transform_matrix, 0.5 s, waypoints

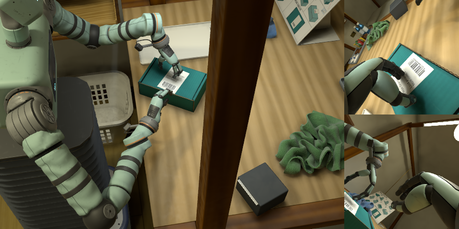R 434 -21 957, 61 67 -42, 24 35 91, 13, tips 13 26 105, 18 52 105, 3 53 105. L 465 155 895, -10 10 -99, -74 66 14, 49, tips 13 -9 104, 18 -70 105, 3 -70 105. Base. Camera 309 -953 2082, 9 60 -79, 99 -17 -1
right matrix: -0.755 0.235 0.613 0.434 0.654 0.353 0.669 -0.021 -0.059 0.905 -0.420 0.957; gripper: 0.013; thumb: 0.013 0.026 0.105; index: 0.018 0.052 0.105; middle: 0.003 0.053 0.105
left matrix: -0.666 -0.739 -0.103 0.465 -0.746 0.659 0.097 0.155 -0.003 0.141 -0.990 0.895; gripper: 0.049; thumb: 0.013 -0.009 0.104; index: 0.018 -0.070 0.105; middle: 0.003 -0.070 0.105
base: 0.000 0.000 0.000

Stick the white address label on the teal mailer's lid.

right matrix: -0.755 0.235 0.613 0.434 0.654 0.354 0.669 -0.021 -0.060 0.905 -0.421 0.957; index: 0.017 0.052 0.105; middle: 0.002 0.052 0.105
left matrix: -0.667 -0.740 -0.088 0.468 -0.745 0.661 0.090 0.161 -0.008 0.125 -0.992 0.879; middle: 0.004 -0.070 0.105
base: 0.001 0.001 0.000
